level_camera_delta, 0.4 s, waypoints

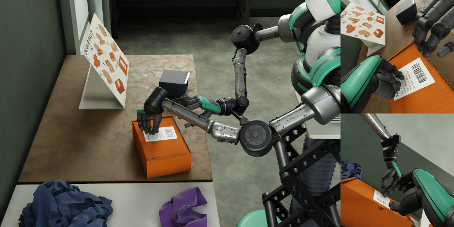R 57 888 1287, -82 51 -24, -49 -86 -14, 36, tips 15 22 125, 21 72 125, 4 72 125, -13 72 122, -27 75 110. L -52 917 1259, 0 100 0, 27 0 -96, 0, tips 11 -40 120, 25 -52 126, 1 -51 126, -13 -51 122, -27 -53 109. Base. Camera 1011, 0 56 83, 100 -1 0

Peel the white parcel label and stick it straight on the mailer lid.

R491468578511484475553t500472500i500528500m500529500r500529500l500525495 L482502497500501499501t505476491i496515494m501505497r500499500l500499500 B500500500
